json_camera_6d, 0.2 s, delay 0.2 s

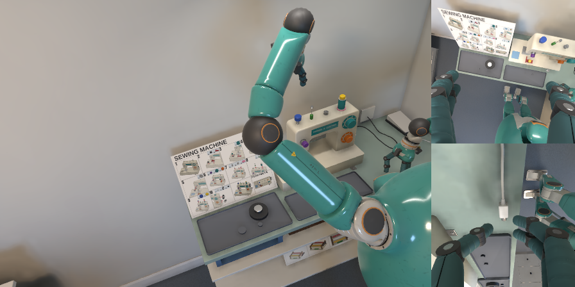R 745 127 1302, -13 80 58, 30 59 -75, 29, tips 0 -24 146, 12 22 147, -12 22 147. L 210 -165 952, 2 57 82, 89 -39 24, 126, tips 0 75 145, 12 -74 147, -12 -74 147. Base. Camera 1136, -17 -74 -65
{"right": {"position": [0.745, 0.127, 1.302], "rotation": [0.944, -0.079, 0.321, 0.304, 0.590, -0.748], "gripper": 0.029, "thumb": [0.000, -0.024, 0.146], "index": [0.012, 0.022, 0.147], "middle": [-0.012, 0.022, 0.147]}, "left": {"position": [0.210, -0.165, 0.952], "rotation": [-0.456, -0.729, 0.511, 0.890, -0.385, 0.244], "gripper": 0.126, "thumb": [0.000, 0.075, 0.145], "index": [0.012, -0.074, 0.147], "middle": [-0.012, -0.074, 0.147]}, "base": [0.000, 0.000, 0.000]}

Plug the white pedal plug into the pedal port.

{"right": {"position": [0.751, 0.151, 1.323], "rotation": [0.944, -0.079, 0.321, 0.304, 0.590, -0.748], "gripper": 0.029, "thumb": [0.000, -0.024, 0.146], "index": [0.012, 0.023, 0.147], "middle": [-0.012, 0.022, 0.146]}, "left": {"position": [0.211, -0.165, 0.952], "rotation": [-0.456, -0.729, 0.511, 0.890, -0.385, 0.244], "gripper": 0.126, "thumb": [0.000, 0.075, 0.145], "index": [0.012, -0.074, 0.147], "middle": [-0.012, -0.074, 0.147]}, "base": [0.000, 0.000, 0.000]}
